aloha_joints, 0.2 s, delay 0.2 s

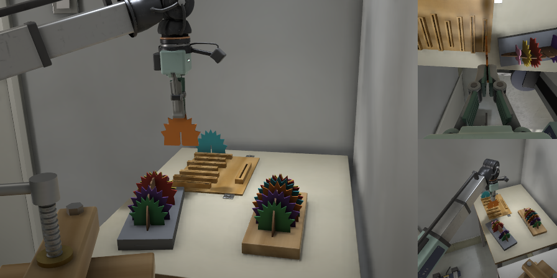R joints 50 104 151 151 0 -104 35, 528 -565 188, 0 0 -100, -100 -9 0, 2. Torso joints 545. Base. Camera -369 -871 401, 93 25 -28, 25 -97 -3
[0.869, 1.810, 0.151, 0.151, 0.002, -1.807, 0.613, 0.02, 0.545, 0.000, 0.000, 0.000]

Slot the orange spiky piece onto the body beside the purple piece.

[0.994, 1.833, 0.116, 0.116, -0.005, -1.836, 0.400, 0.00, 0.545, 0.000, 0.000, 0.000]
